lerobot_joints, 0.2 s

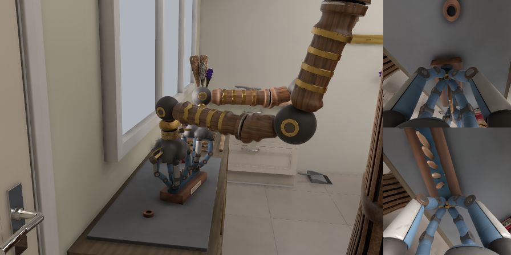R joints 37 22 -68 82 30 -86 89, 615 -77 85, -1 18 -98, 50 -85 -17, 17, tips 0 -18 178, 18 -1 178, 0 18 178, -18 0 178. L joints -5 8 -1 87 11 -93 -132, 602 135 86, 0 -19 -98, 75 65 -12, 15, tips 0 17 178, 19 0 179, -1 -17 178, -17 0 178. Torso joints 697. Base. Camera 67 1138 568, 41 -88 -24, -90 -43 3
{"right_j1.pos": 37.1, "right_j2.pos": 21.7, "right_j3.pos": -67.7, "right_j4.pos": 82.2, "right_j5.pos": 29.6, "right_j6.pos": -86.0, "right_j7.pos": 89.3, "right_grip.pos": 8, "right_thumb_x.pos": 0.0, "right_thumb_y.pos": -18.0, "right_thumb_z.pos": 177.6, "right_index_x.pos": 17.6, "right_index_y.pos": -0.7, "right_index_z.pos": 178.4, "right_middle_x.pos": 0.1, "right_middle_y.pos": 18.2, "right_middle_z.pos": 178.3, "right_ring_x.pos": -18.3, "right_ring_y.pos": -0.3, "right_ring_z.pos": 177.9, "left_j1.pos": -5.1, "left_j2.pos": 8.1, "left_j3.pos": -1.0, "left_j4.pos": 86.7, "left_j5.pos": 10.8, "left_j6.pos": -93.2, "left_j7.pos": -131.6, "left_grip.pos": 8, "left_thumb_x.pos": 0.0, "left_thumb_y.pos": 17.1, "left_thumb_z.pos": 178.2, "left_index_x.pos": 18.9, "left_index_y.pos": 0.1, "left_index_z.pos": 178.5, "left_middle_x.pos": -0.7, "left_middle_y.pos": -17.4, "left_middle_z.pos": 177.7, "left_ring_x.pos": -16.5, "left_ring_y.pos": 0.1, "left_ring_z.pos": 178.2, "t1.pos": 696.8, "forward.pos": 0.0, "left.pos": 0.0, "turn_left.pos": 0.0}

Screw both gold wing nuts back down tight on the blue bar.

{"right_j1.pos": 34.0, "right_j2.pos": 19.2, "right_j3.pos": -61.6, "right_j4.pos": 82.2, "right_j5.pos": 26.5, "right_j6.pos": -87.2, "right_j7.pos": 111.1, "right_grip.pos": 8, "right_thumb_x.pos": 0.0, "right_thumb_y.pos": -18.0, "right_thumb_z.pos": 177.6, "right_index_x.pos": 16.1, "right_index_y.pos": 1.1, "right_index_z.pos": 177.3, "right_middle_x.pos": 0.1, "right_middle_y.pos": 17.9, "right_middle_z.pos": 178.1, "right_ring_x.pos": -17.6, "right_ring_y.pos": -0.6, "right_ring_z.pos": 177.4, "left_j1.pos": -3.2, "left_j2.pos": 8.1, "left_j3.pos": -3.0, "left_j4.pos": 86.8, "left_j5.pos": 11.3, "left_j6.pos": -92.9, "left_j7.pos": -155.6, "left_grip.pos": 7, "left_thumb_x.pos": 0.0, "left_thumb_y.pos": 16.8, "left_thumb_z.pos": 177.0, "left_index_x.pos": 18.5, "left_index_y.pos": 0.2, "left_index_z.pos": 178.4, "left_middle_x.pos": 1.0, "left_middle_y.pos": -16.3, "left_middle_z.pos": 177.2, "left_ring_x.pos": -17.1, "left_ring_y.pos": -0.2, "left_ring_z.pos": 178.0, "t1.pos": 696.9, "forward.pos": 0.1, "left.pos": -0.1, "turn_left.pos": 0.0}
